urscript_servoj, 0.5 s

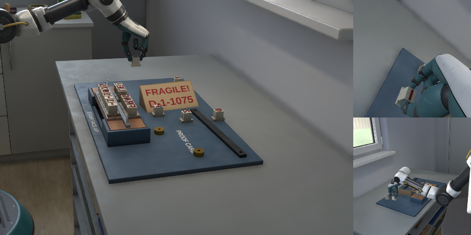R joints 30 9 81 2 -74 9, 596 -314 102, 1 0 -100, 98 -19 1, 9, tips 15 29 124, 16 62 125, 7 44 66, -9 40 58, -21 40 53. Torso joints 412. Base. Camera 1 -1655 548, 45 79 -41, 88 -47 5
servoj([0.5180, 0.1578, 1.4153, 0.0400, -1.2830, 0.1647])
rq_move(232)
set_thumb([0.015, 0.029, 0.124])
set_index([0.016, 0.062, 0.125])
set_middle([0.007, 0.044, 0.066])
set_ring([-0.009, 0.040, 0.058])
set_little([-0.021, 0.040, 0.053])
set_torso([0.412])
set_base([0.000, 0.000, 0.0000])

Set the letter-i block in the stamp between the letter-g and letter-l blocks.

servoj([0.3988, 0.4569, 1.6139, 0.3336, -1.3640, 0.1993])
rq_move(255)
set_thumb([0.016, 0.042, 0.121])
set_index([0.018, 0.050, 0.121])
set_middle([0.007, 0.045, 0.063])
set_ring([-0.010, 0.041, 0.057])
set_little([-0.021, 0.041, 0.051])
